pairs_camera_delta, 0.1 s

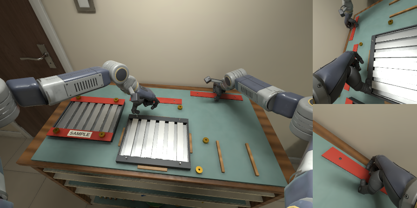R 324 -44 847, 0 69 72, 14 -72 68, 21, tips 17 21 107, 17 71 108, 6 43 74, -10 40 66, -21 39 60. L -49 31 666, -11 73 67, -87 25 -42, 35, tips 15 -13 112, 15 -82 113, 6 -44 74, -10 -40 66, -21 -39 60. Base. Camera 1452, 0 -69 -72

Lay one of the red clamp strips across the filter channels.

R: position x=+0 y=-1 z=-2 rotation rx=-0.1 ry=+0.0 rz=+0.0 grip=-2 thumb thumb_x=+0 thumb_y=+2 thumb_z=-1 index index_x=+1 index_y=-3 index_z=-2 middle middle_x=+0 middle_y=+0 middle_z=-1 ring ring_x=+0 ring_y=+0 ring_z=-2 little little_x=+0 little_y=+0 little_z=-2 | L: position x=+17 y=-34 z=+33 rotation rx=+1.7 ry=-11.4 rz=-14.1 grip=-5 thumb thumb_x=+0 thumb_y=-4 thumb_z=-2 index index_x=+0 index_y=+2 index_z=+1 middle middle_x=+0 middle_y=+0 middle_z=-1 ring ring_x=+0 ring_y=+0 ring_z=-1 little little_x=+0 little_y=+0 little_z=+0 | base forward=+0 left=+0 turn_left=+0.0
